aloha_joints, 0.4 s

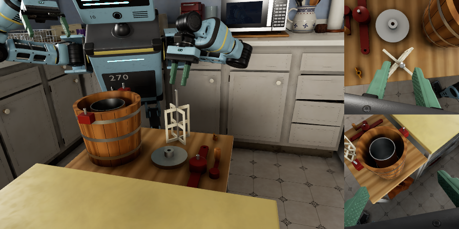R joints 144 55 -48 119 -77 102 30, 438 -220 414, 55 33 -77, 63 -77 11, 110. L joints 120 51 -55 117 -90 97 26, 516 206 231, 31 -26 -92, -62 -78 1, 36. Torso joints 244. Base. Camera 1367 116 477, -91 7 -40, 10 99 -5
[2.096, 0.886, -0.959, 2.036, -1.578, 1.695, 0.447, 0.33, 2.516, 0.952, -0.830, 2.077, -1.336, 1.775, 0.520, 1.00, 0.244, 0.000, 0.000, 0.000]

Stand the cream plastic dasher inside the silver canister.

[2.025, 0.895, -1.028, 2.059, -1.665, 1.600, 0.443, 0.33, 2.519, 0.951, -0.829, 2.074, -1.335, 1.777, 0.521, 1.00, 0.243, 0.000, 0.000, 0.000]
